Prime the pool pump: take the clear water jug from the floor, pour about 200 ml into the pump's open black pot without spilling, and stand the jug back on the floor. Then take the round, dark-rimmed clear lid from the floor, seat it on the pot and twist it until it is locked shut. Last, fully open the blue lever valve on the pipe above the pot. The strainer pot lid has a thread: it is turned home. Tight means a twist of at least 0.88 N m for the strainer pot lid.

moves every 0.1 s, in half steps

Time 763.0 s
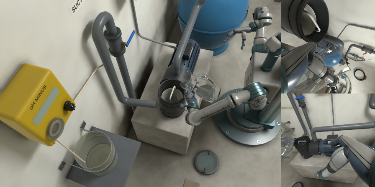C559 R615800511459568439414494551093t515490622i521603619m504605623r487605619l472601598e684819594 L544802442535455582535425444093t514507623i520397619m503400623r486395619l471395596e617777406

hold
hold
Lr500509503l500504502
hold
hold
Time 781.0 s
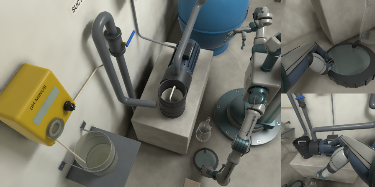C559 R616800511459568439414494551093t515490622i521603619m504605623r487605619l472601598e684819594 L570973360503593536593510465005t518464622i520441622m503447624r488451618l473447607e609857364

R500490500e502488499 L500488500e498488501
R500482500e503480501 L500478500e497480502
R503476501e501474502 L500472500e497474502
R501468502e501468502 L500466500t497468482m503515491r500497501e498468501
R500460500e500460500 L500458500e502460499
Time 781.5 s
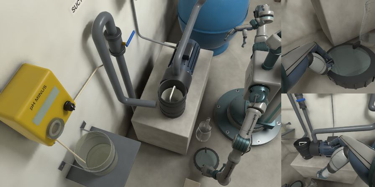C559 R616794511459568439414494551093t515490622i521603619m504605623r487605619l472601598e684813594 L570968360503593535593510465005t517464622i520441622m502447624r488449618l473447607e609851364

R500454500e497456499 L500450500e504450495
R500452500e496454498 L500448500t496469483m501517491e507448493
R500458500e499458498 L500456500e503456498
R502462499e500462500 L500460500e500462500
R500464500e500464500 L501460502e500462500
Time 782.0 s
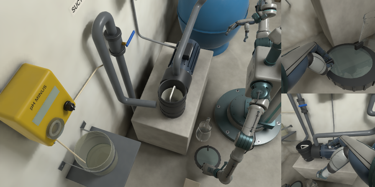C559 R616782511459568439414494551093t515490622i521603619m504605623r487605619l472601598e683802594 L570956360503593535593510465006t516464622i520442622m505446624r488447619l473447607e610839363

R501464502e500464500 L500462500e500462500
R501464502e501464502 L500462500e500464500
R500462500e500462500 L500460500e500462500
R500464500e500462500 L500460500e500462500
R500464500e500462500 L500460500e498462501
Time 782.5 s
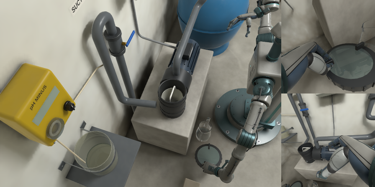C559 R616772511459568439414494551093t515490622i521603619m504605623r487605619l472601598e683791594 L570945360503593536593510465006t516464622i520442622m505445624r488447619l473447607e610828363

R500464500e500462500 L502462499e498462501
R500462500e500462500 L500460500e500462500
R501462502e500462500 L500460500m501518489r500499501e500460500
R501462502e500462500 L500460500e500460500
R500462500e500462500 L500460500e500462500
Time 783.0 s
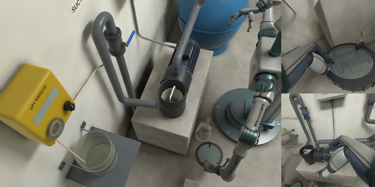C559 R616762511459568439414494551093t515490622i521603619m504605623r487605619l472601598e683781594 L570935360503593535593510465005t515464622i520442622m503446624r488447619l473447607e610818363

R500462500e500462500 L500458500e502460499
R502462499e500462500 L500460500m503519489r500501500e500460500
R501466502e500464500 L500464500e498464501
R500466500e501464502 L501462502e498464501
R500460500e500460500 L500458500e502458499
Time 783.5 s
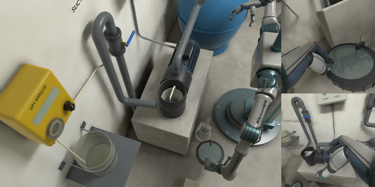C559 R615751511459568439414494551093t515490622i521603619m504605623r487605619l472601598e683771594 L570925360503593536593510465006t515464622i520442622m504445624r488447620l473447607e610808363

R501462502e500464500 L500460500e500462500
R501464502e500464500 L500462500e498464501
R500462500e500462500 L500460500e500460500
R500466500e500464500 L500464500e500464500
R500466500e500464500 L500462500e502464499
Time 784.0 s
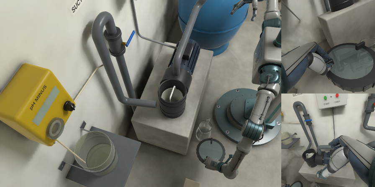C559 R616741511459568439414494551093t515490622i521603619m504605623r487605619l472601598e683761594 L570915360503593535593510466006t515465622i520442622m504445624r488447620l473447607e610798363

R500462500e500462500 L500458500t497469483r499500500e502460499
R503464501e500464500 L500462500e498462501
R503466501e500466500 L501464502e498464501
R500464500e500464500 L500462500e500464500
R500466500e500464500 L500464500e500466500
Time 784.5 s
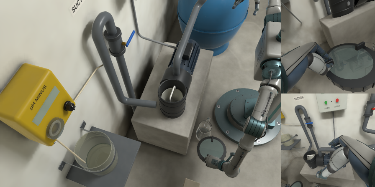C559 R616731511459568439414494551093t515490622i521603619m504605623r487605619l472601598e683751594 L570904360503593536593510465006t515465622i520442622m504446624r487447619l473447607e610788363

R500466500e501466502 L500464500r500499501e500466500
R501464502e500464500 L500462500e500462500
R501462502e500464500 L500460500e500462500
R500464500e500464500 L500462500e500462500
R500470500e501468502 L500466500e498468501
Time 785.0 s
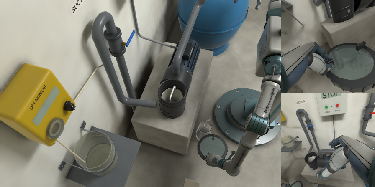C559 R616721511459568439414494551093t515490622i521603619m504605623r487605619l472601598e683741594 L570895360503593535593510465006t515465622i520442622m504445624r487446620l473447607e610778363

R500476500e502472503 L500472500e494476506
R501484502e502480503 L501482502e493484507
R501490502e501490502 L500490500m502520488e496494505
Le498500501
L500496500
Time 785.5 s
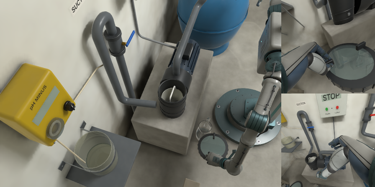C559 R616718511459568439414494551093t515490622i521603619m504605623r487605619l472601598e684736594 L570891360503593536593510465006t515465622i520442622m503446624r487446620l473447607e609775365

hold
hold
R500500500
L500492500
L498486501
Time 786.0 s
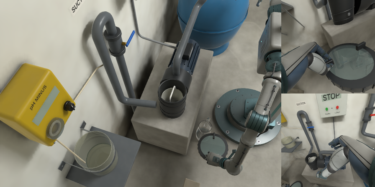C559 R616718511459568439414494551093t515490622i521603619m504605623r487605619l472601598e684736594 L570891360503593536593510465006t515465622i520442622m503446624r487446620l473447607e609774364

L498472504503496501500
L497454507t497469484m503521488
L499446510503494501500
L498448515504494502500e608474458
L496450517504496502500
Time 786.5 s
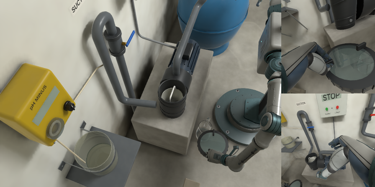C559 R616718511459568439414494551093t515490622i521603619m504605623r487605619l472601598e684736594 L569880363500593537594512469006t514465622i520442622m503446624r487446620l473447607e626765356

L494442509503496501500
L491426513504492502500
L491412515502492503500
L490404518502492503500
L488404519504492502500
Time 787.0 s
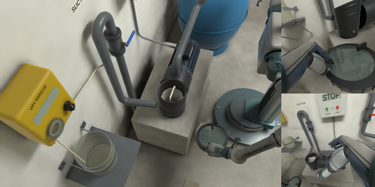C559 R616718511459568439414494551093t515490622i521603619m504605623r487605619l472601598e684736594 L567859366496593537596514476006t514465622i520443622m503446624r487446620l473447607e647756354

L488404519505492504500e540446508
L488406519505492504500e535444511
L488408522505490504500e530444514
L486408523505490504500e529448517
L484410527504490502500
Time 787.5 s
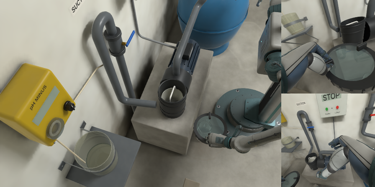C559 R616718511459568439414494551093t515490622i521603619m504605623r487605619l472601598e684736594 L564834372489592538597518485006t514465622i520443622m503446624r487446620l473447607e657740357

L481412531504490502500
L477418535504490502500
L473422540504488502500m502522486
L469428545502488503500
L466432552502488503500
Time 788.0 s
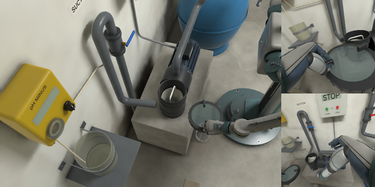C559 R616718511459568439414494551093t515490622i521603619m504605623r487605619l472601598e684736594 L557812382483591537598520495006t514465622i520443622m504446624r487446620l473447607e660727363

L462444557504488502500
L458452564504486502500
L454464566504486502500
L454474569502488503500
L454484569501488502500
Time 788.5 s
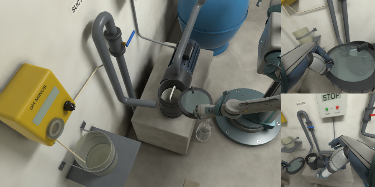C559 R616718511459568439414494551093t515490622i521603619m504605623r487605619l472601598e684736594 L545801400477591535597521507006t514465622i520443622m504446624r487446620l473447607e650716368

L454490569501488502500
L453494567501490502500e431488510
L457494563503490501500e434494511
L466496547503492501500e450500507
L474494533502494503500e475538475
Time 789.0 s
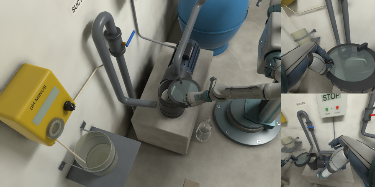C559 R615718511459568439414494551093t515490622i521603619m504605623r487605619l472601598e684736594 L534800417475591533596521517006t514465622i520443622m504446624r487446620l473447607e632712372

L479496527502496503500e493582443
L481500531503496501500t499468483i500515495e491602440
L475504539502496499500e473624449
L467506549500494500500e457638461
L466512547i499512496e449630482
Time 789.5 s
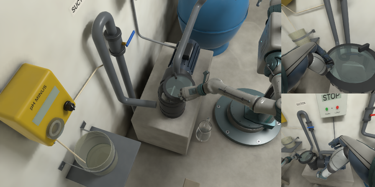C559 R616718511459568439414494551093t515490622i521603619m504605623r487605619l472601598e684736594 L527801426473591532595521522006t514466622i521444621m504446624r487445620l473447607e625741358

L470516538501496502500
L475522528
L479528520
L486524511
L491516508
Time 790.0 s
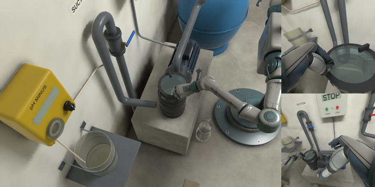C559 R615718511459568439414494551093t515490622i521603619m504605623r487605619l472601598e684736594 L520807433472591531595521524006t514466622i521444621m504446624r487445620l473447607e616761359

L495506503
Lt500467483
hold
hold
hold
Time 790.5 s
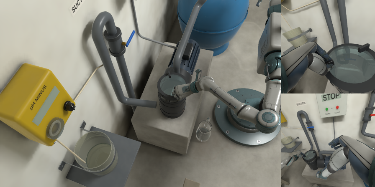C559 R616718511459568439414494551093t515490622i521603619m504605623r487605619l472601598e684736594 L519808434472591531595522524006t514466622i521444621m504446624r487445620l473447607e615763359

hold
hold
Lt501467483
hold
hold
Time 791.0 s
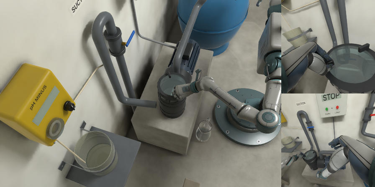C559 R615718511459568439414494551093t515490622i521603619m504605623r487605619l472601598e684736594 L519808434472591531595522524006t514466622i521444621m504446624r487445620l473447607e615763359

L499506498
L496514498502500499500
L494522499503500498500
L493526497503500498500
L496524498503500498500
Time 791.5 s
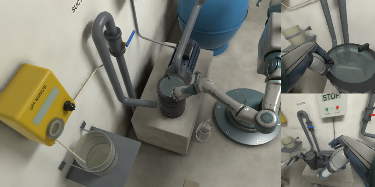C559 R615718511459568439414494551093t515490622i521603619m504605623r487605619l472601598e684736594 L518813433473591532595520524006t514466622i521444621m504446624r487445620l473447607e615765360

L499520498e497502502
L499516498t502466482e495498503
L499514498e497498502
L500514500e497500502
L501514502e497502502
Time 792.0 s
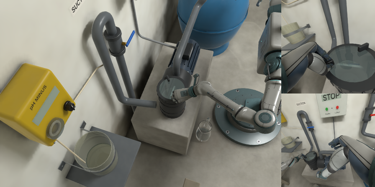C559 R616717511459568439414494551093t515490622i521603619m504605623r487605619l472601598e684736594 L518818433473591533595519524006t515466622i521443622m504446624r487446620l473447607e614766360

L501514502e497502502
L501516502
hold
hold
L496516500502506499500
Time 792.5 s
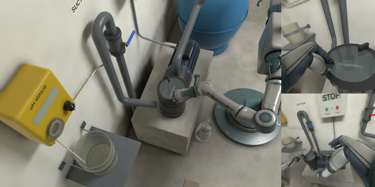C559 R616717511459568439414494551093t515490622i521603619m504605623r487605619l472601598e684736594 L518818433473591533595520524006t515465622i521443622m504446624r487446620l473447607e614765360

L490516499502514499500
L486516500502520499500t501467483i499513495m502522486r499498501
L481516500502522499500
L485512498501524497500
L485512498502522499500
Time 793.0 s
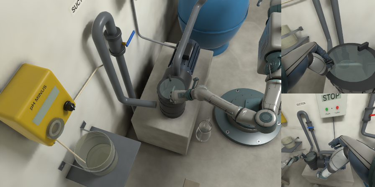C559 R616717511459568439414494551093t515490622i521603619m504605623r487605619l472601598e684736594 L515819432480591537598519506006t515466622i520443621m503446624r487446620l473447607e614765360

L488512500502512499500
hold
hold
L490510499493504504500t500474489i500510497m502514493r500499500
L482508497488508510500t500491497i500503499m501506497r500499500
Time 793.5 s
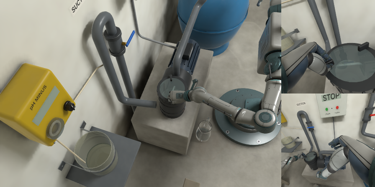C559 R616717511459568439414494551093t515490622i521603619m504605623r487605619l472601598e684736594 L513819432481591537598521498006t514466622i520444621m503446624r487445620l473447607e613766361

L473504495486510511500t500501500i500499500m501499500l500499500
L469502496487510513500t501503500i500494501m501497500r500498500l500497501
L464500499485508514500t500504500i500494501m500494500r500496500l500494501e481514512
L462498503485508514500t499513499i500484501m500478499r501479499l499481501e476514515
L458498508485510514500t497526498i500471500m501468499r500473499l498472499
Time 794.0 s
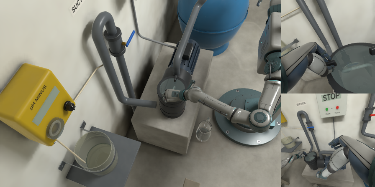C559 R616717511459568439414494551093t515490622i521603619m504605623r487605619l472601598e684736594 L505818433473592527594532486023t517475623i520436623m503437624r486438621l472439608e609769363

L455498514485510514500t497529497i500472500m501476499r501471498l499475497
L453500523484510512500t496526496i501482499m501485499r501483499l499481496
L454504529484510512500t497516496i501495499l501490497
L461504532485510514500t497506498l501494498
L469504534488508515500i500501500
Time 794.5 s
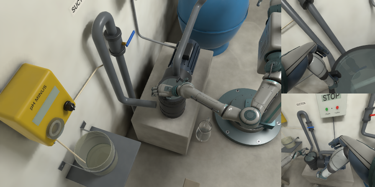C559 R616717511459568439414494551093t515490622i521603619m504605623r487605619l472601598e684736594 L494816439464592517588539472083t515509617i521410622m504410623r488410620l472410604e601775370

L474504530492506510500t499497501
L476504527t499495502
L480502524t500493502
L483502522t500491502
L488502519t501491501
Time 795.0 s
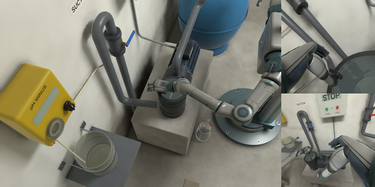C559 R616717511459568439414494551093t515490622i521603619m504605623r487605619l472601598e684736594 L488815446461591515585541468079t513504620i521410622m504410623r488409620l472409604e595778376

L492500514t501492501
L495500510t501495501
L497500507t501497501
Lt502498500
hold
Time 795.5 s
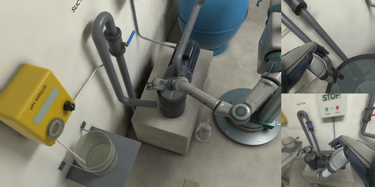C559 R616717511459568439414494551093t515490622i521603619m504605623r487605619l472601598e684736594 L487815448461591515585542469073t513499621i521410622m504410623r488409620l472409604e594778377

hold
L497500518t503499500
L496500535
L498500546
L505500549
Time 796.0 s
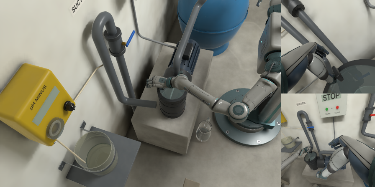C559 R616717511459568439414494551093t515490622i521603619m504605623r487605619l472601598e684736594 L486815453461591515585542468073t513499621i521410622m504410623r488409620l472409604e591779381

L514502553t504498500
L522502554
L531502554
L538502549t505500500
L547502541t506501500
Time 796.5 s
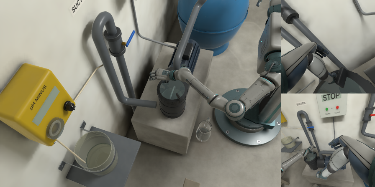C559 R616717511459568439414494551093t515490622i521603619m504605623r487605619l472601598e684736594 L493815466460591515585542468071t513496621i521410622m504410623r488409620l472409604e589781384

L552502531e508512495
L559502522
L560504512
L560502502
L560502493t502504500
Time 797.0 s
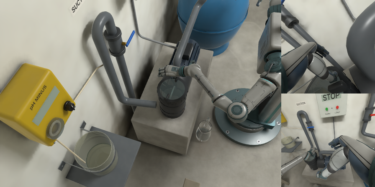C559 R616717511459568439414494551093t515490622i521603619m504605623r487605619l472601598e684736594 L507816471460591515585542469069t517495621i521410622m504410623r488409620l472409604e592781380

L556502484
L552502474t500504500e533490465
L544502465t499504499
L540502458t498504499
L531500452t497505499
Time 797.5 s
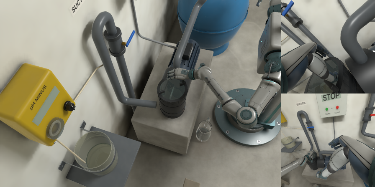C559 R616718511459568439414494551093t515490622i521603619m504605623r487605619l472601598e684736594 L521816464460591515585542469071t519496621i521410622m504410623r488409620l472409604e601777371

L524500447
L514500444t496504499
L508502441t496503499
L499502442t495503499
L490500443
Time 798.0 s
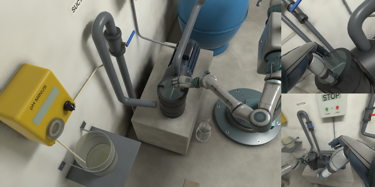C559 R616717511459568439414494551093t515490622i521603619m504605623r487605619l472601598e684736594 L524816449460591515585542469074t517499620i521410622m504410623r488409620l472409604e611767362

L477500441t495503499
L469500446
L464500454t495503499
L463500464
L465500475t495502499
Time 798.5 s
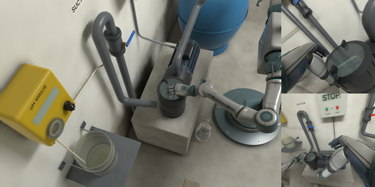C559 R616717511459568439414494551093t515490622i521603619m504605623r487605619l472601598e684736594 L517816436461591515585542469076t516501620i521410622m504410623r488409620l472409604e615763360

L465500482t494501499
L468500487
L471502488t491499500
L472502489t489499500
L471502492t487499500
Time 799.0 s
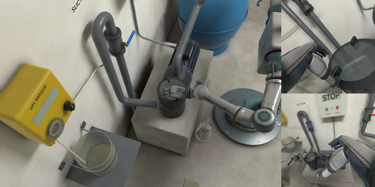C559 R616717511459568439414494551093t515490622i521603619m504605623r487605619l472601598e684736594 L510816434462591515586541469083t520508619i521410622m504410623r488409620l472409604e612765361

L474504493t486496499
L479506492t485495499
L481506493t484494499
Lt483493499
Lt482492499
